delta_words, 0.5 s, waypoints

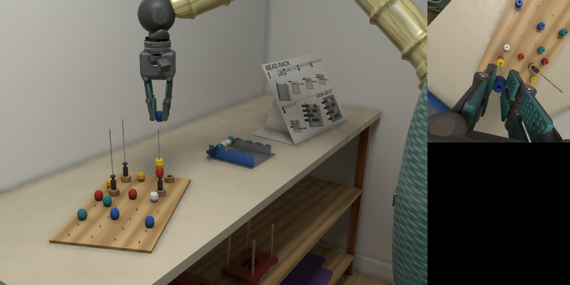R -131 306 1112, 0 100 0, -100 0 0, 18. Base. Camera 541, 0 33 94, 100 -1 0

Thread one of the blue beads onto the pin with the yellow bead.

R left 4 down 53 near 2 close 18 B500500500
